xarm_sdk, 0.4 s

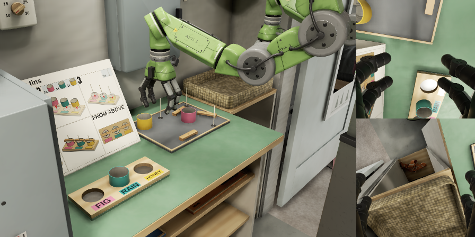R 426 -151 209, 0 0 -100, 20 98 0, 126, tips 18 -74 147, 18 74 147, -18 74 147, -18 -74 147. L 412 352 163, 0 1 -100, -95 -31 0, 65, tips 18 41 146, 18 -40 146, -18 -41 146, -18 40 146. Base. Camera -443 909 624, 72 -53 -45, -59 -81 1
right.set_servo_cartesian([425.6, -151.1, 208.9, -179.9, 0.2, 168.6])
right.set_gripper_position(850)
right.move_thumb(18.4, -73.8, 146.7)
right.move_index(18.4, 73.7, 146.7)
right.move_middle(-18.4, 73.7, 146.7)
right.move_ring(-18.4, -73.7, 146.7)
left.set_servo_cartesian([412.0, 352.1, 162.8, 179.9, 0.4, -72.0])
left.set_gripper_position(440)
left.move_thumb(18.1, 41.0, 146.4)
left.move_index(18.4, -40.4, 146.3)
left.move_middle(-18.4, -40.7, 146.3)
left.move_ring(-18.4, 40.4, 146.1)
base.move(0.0, 0.0, 0.0)

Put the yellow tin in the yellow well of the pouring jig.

right.set_servo_cartesian([426.1, -150.9, 208.6, -179.9, 0.1, 168.6])
left.set_servo_cartesian([507.7, 328.8, 158.0, 180.1, -0.1, -72.0])
left.set_gripper_position(444)
left.move_thumb(18.1, 41.2, 146.4)
left.move_index(18.4, -40.7, 146.3)
left.move_middle(-18.4, -41.1, 146.3)
left.move_ring(-18.4, 40.7, 146.2)
base.move(0.1, 0.0, 0.0)
